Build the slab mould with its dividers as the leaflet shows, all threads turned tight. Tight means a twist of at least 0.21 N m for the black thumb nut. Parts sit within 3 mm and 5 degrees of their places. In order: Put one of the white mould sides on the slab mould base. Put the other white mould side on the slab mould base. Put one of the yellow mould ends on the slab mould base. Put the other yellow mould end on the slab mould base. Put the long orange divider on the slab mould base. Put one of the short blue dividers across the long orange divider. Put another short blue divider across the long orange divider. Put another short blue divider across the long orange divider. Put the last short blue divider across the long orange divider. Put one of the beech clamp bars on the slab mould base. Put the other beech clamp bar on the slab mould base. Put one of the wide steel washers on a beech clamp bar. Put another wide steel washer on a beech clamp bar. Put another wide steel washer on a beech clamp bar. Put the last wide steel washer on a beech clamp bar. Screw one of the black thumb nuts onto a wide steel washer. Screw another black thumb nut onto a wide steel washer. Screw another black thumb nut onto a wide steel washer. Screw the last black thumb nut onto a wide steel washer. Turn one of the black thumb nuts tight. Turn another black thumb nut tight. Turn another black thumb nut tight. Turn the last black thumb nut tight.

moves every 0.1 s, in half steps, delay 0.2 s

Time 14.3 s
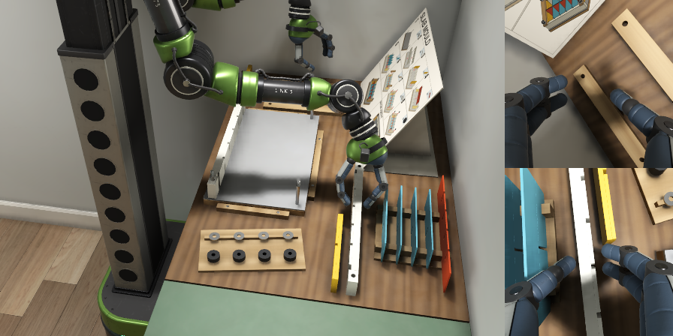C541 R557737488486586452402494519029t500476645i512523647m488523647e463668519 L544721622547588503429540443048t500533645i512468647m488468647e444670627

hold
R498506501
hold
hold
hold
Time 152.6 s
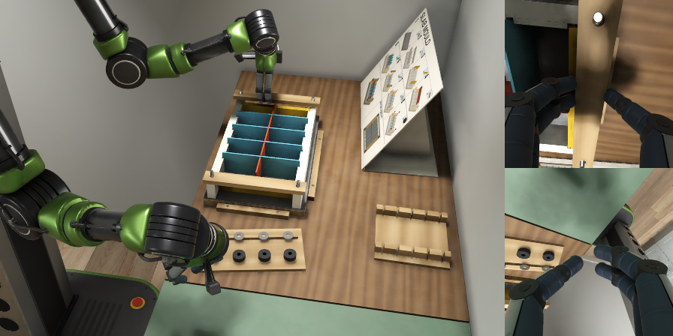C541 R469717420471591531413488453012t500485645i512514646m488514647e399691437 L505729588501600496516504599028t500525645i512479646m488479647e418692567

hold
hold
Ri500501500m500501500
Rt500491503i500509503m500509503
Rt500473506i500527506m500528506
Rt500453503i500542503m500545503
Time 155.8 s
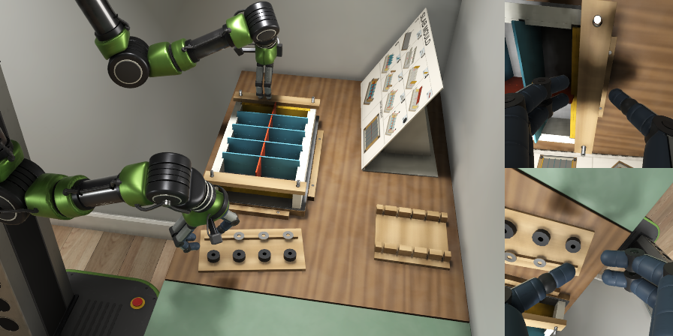C541 R473727449490598515409497458024t500478630i512520631m488520631e382697452 L505724588501600496516504599044t500532645i512470646m488470647e419692567

R506530550491504491500t500498502i500501501m500501501
R502530547491502491500t500498502m500501501
R502528543493502490500
R503528540494502492500t500499501
R502528537495502494500
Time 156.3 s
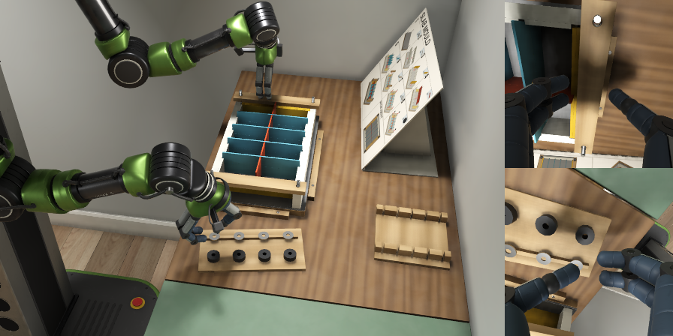C541 R475734460496600508408500460020t500481629i512517630m488518630e376697455 L505724588501600496516504599044t500532645i512470646m488470647e419692567

R503526534495502494500
R503524530495502494500
R503524525495502494500
R499524518496502495500
R500522513496500495500
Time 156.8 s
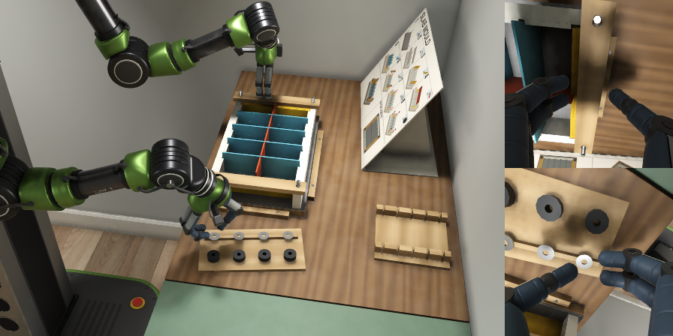C541 R476739467501600504408503461021t500480629i512518630m488518630e374698455 L505724588501600496516504599044t500532645i512470646m488470647e419692567

R499514507
hold
hold
hold
R496512502
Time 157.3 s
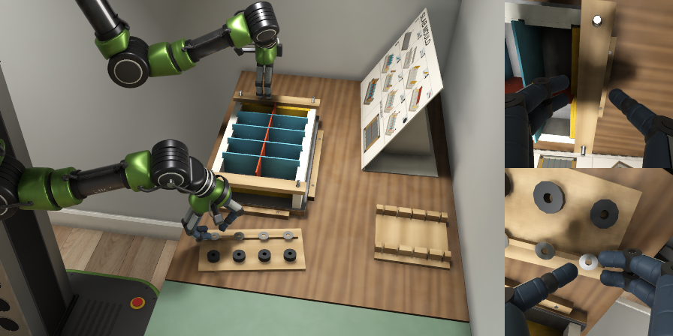C541 R477743469503600501408504461021t500480629i512518630m488518630e373698455 L505724588501600496516504599044t500532645i512470646m488470647e419692567

R497524503
R497532503
R498528501
R497520499
R497510499
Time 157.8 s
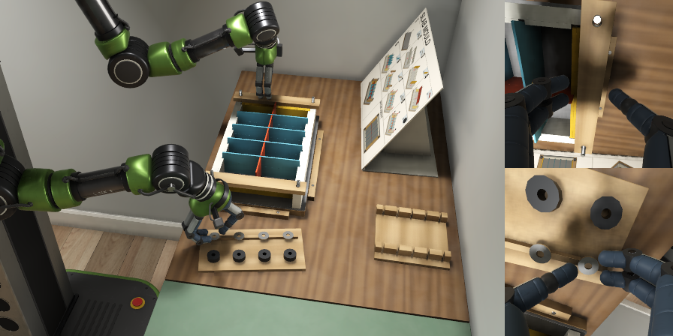C541 R477747469503600502408504461021t500480629i512518630m488518630e372698455 L505724588501600496516504599044t500532645i512470646m488470647e419692567

hold
hold
Rt500504500i500496500m500496500
hold
Ri500495500m500496500
Rt500504501i500495501m500496501
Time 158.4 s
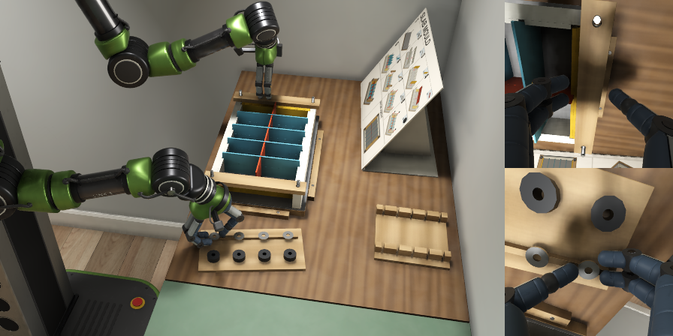C541 R477748469504600502408504461016t500483629i512516630m488516630e372698455 L505724588501600496516504599044t500532645i512470646m488470647e419692567

Rt500504501m500496501
Rt500504501i500495500m500500501
Rt500499500i500494499
Ri500494499m500500499
Rt500501500i500498500m500499499
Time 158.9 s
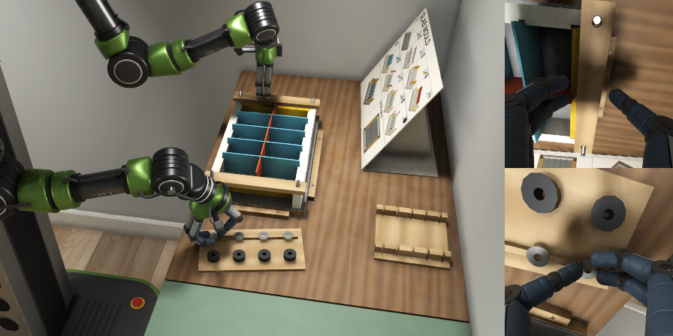C541 R477748469504600502408504461009t500486630i512509631m488515631e372698455 L505724588501600496516504599044t500532645i512470646m488470647e419692567

Rt500503499i500500499m500498499
R497502499t500505499i500500499m500497499
R497496499
R497488499m500496499
R497480499
R497474499m500495498
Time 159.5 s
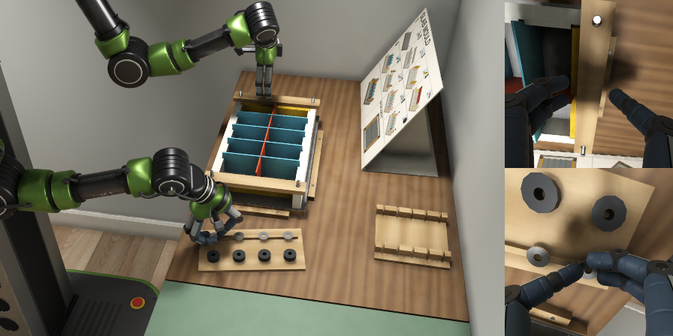C541 R477748469503600502408504461008t500486629i512506630m488515631e372698455 L505724588501600496516504599044t500532645i512470646m488470647e419692567

L497498499
hold
hold
hold
hold
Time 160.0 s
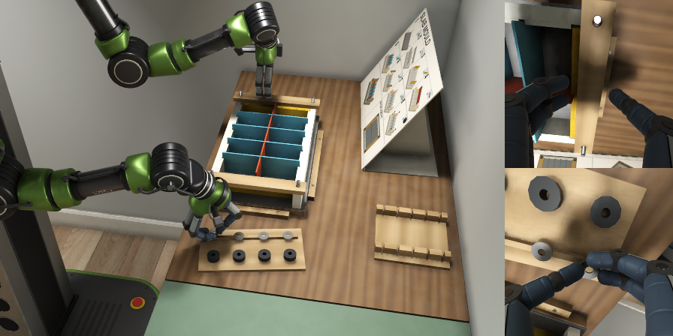C541 R476745469503600502408504461007t500487630i512506629m488516632e372698455 L505724588501600496516504599044t500532645i512470646m488470647e419692567

hold
hold
R497498499
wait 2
R498480510500492500500
R496460524498482501500
R497438550498468501500
R495428575498458501500
R493420600498448501500
